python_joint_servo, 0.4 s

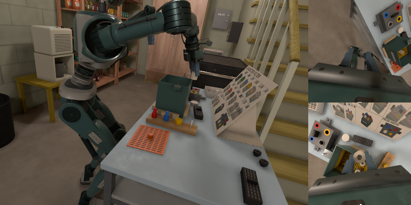R joints 118 43 -111 109 -88 71 56, 497 -164 236, 34 5 -94, 16 -99 1, 31. L joints 92 75 -58 122 -71 107 66, 351 300 316, 14 -14 -98, 23 -96 17, 39. Torso joints 342. Base. Camera 70 -1006 433, 25 89 -39, 97 -21 13
right.servo_j([2.055, 0.752, -1.931, 1.903, -1.542, 1.239, 0.969])
right.gripper.move(0.031)
left.servo_j([1.612, 1.308, -1.011, 2.128, -1.242, 1.863, 1.149])
left.gripper.move(0.039)
torso.move(0.342)
base.move(0.000, 0.000, 0.000)

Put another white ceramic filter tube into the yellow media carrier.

right.servo_j([2.033, 0.579, -1.901, 1.909, -1.537, 1.201, 1.056])
right.gripper.move(0.025)
left.servo_j([1.614, 1.306, -1.011, 2.128, -1.242, 1.864, 1.152])
